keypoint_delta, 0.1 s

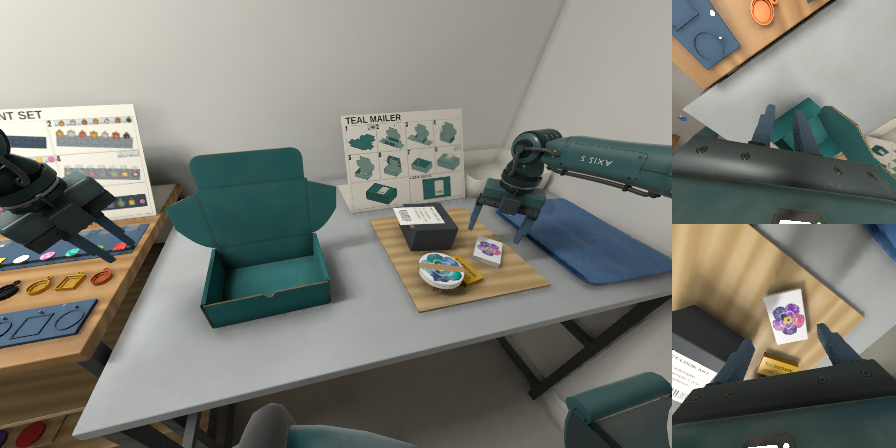R 384 378 467, 0 100 0, 85 0 -52, 88. L -376 287 311, 14 96 23, 50 -27 83, 26. Base. Camera 461, 0 61 79, 100 0 0

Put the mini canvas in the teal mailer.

R512533502502501500502499500 L500500500500500500500500500 B500500500
